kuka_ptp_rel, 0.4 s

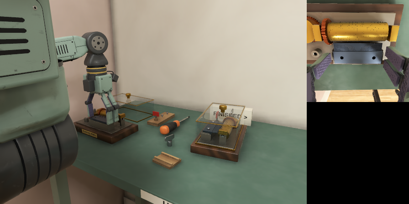R joints -85 99 79 109 78 97 -17, 626 229 885, 0 0 -100, -14 -99 0, 100. Torso joints 594. Base. Camera 80 -282 1143, 84 47 -28, 48 -88 -3

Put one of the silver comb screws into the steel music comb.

PTP_REL {A1 0.35, A2 1.12, A3 -1.29, A4 -0.65, A5 -0.95, A6 0.76, A7 -0.07}
GRIP(59.7)
